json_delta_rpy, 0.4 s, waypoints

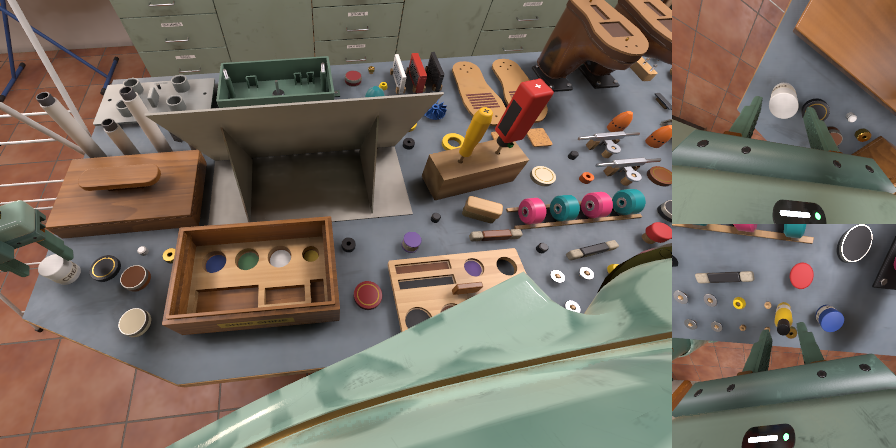R 80 -678 114, 0 0 -100, 0 -100 0, 36. L 537 332 62, -1 0 -100, 2 -100 0, 59. Base. Head -25 60. Camera 123 -28 569, 46 -21 -86, -42 -91 0

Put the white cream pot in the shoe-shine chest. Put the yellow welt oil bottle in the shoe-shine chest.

{"right": {"position": {"x": 0.0, "y": 0.0, "z": -26.0}, "rotation": {"roll": -0.2, "pitch": 0.0, "yaw": -0.3}}, "left": {"position": {"x": 0.0, "y": 0.0, "z": -28.0}, "rotation": {"roll": 0.0, "pitch": 0.0, "yaw": -0.6}}, "base": {"forward": 0.5, "left": 0.3, "turn_left": 0.0}}
